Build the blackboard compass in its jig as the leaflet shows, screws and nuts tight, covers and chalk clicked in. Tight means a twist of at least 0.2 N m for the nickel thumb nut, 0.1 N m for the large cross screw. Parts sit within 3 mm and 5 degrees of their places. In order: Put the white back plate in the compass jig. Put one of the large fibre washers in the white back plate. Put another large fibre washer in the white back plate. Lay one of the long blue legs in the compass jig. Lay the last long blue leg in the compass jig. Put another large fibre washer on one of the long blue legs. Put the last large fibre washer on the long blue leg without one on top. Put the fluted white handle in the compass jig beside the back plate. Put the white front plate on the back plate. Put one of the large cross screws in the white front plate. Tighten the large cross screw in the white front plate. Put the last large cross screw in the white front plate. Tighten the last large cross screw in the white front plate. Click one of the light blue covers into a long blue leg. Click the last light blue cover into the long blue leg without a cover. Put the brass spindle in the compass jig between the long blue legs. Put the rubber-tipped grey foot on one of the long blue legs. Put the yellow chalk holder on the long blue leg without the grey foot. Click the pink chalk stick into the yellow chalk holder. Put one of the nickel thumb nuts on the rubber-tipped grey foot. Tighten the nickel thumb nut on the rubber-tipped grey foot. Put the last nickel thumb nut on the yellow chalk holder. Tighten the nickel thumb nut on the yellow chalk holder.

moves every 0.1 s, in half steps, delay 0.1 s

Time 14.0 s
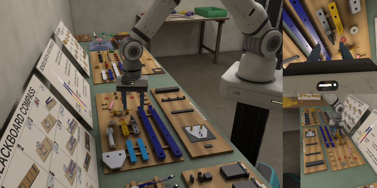C526 R485616449502600500401502514053e551495470

R448518516500508503500
R474524509
R491516502
R497506500500500500500
hold
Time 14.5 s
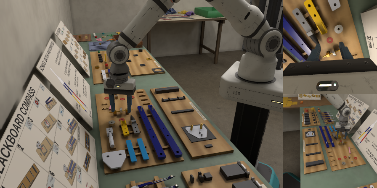C526 R478620451501600500402501517053e546501471

hold
R502498499500500500477
hold
hold
hold
hold
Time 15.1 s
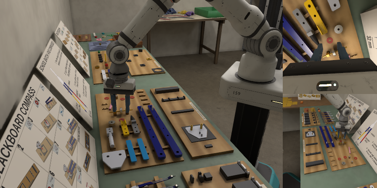C526 R478620451501600500402501517032e546501471

hold
R500502500
R501510502
R501522502
R500534500
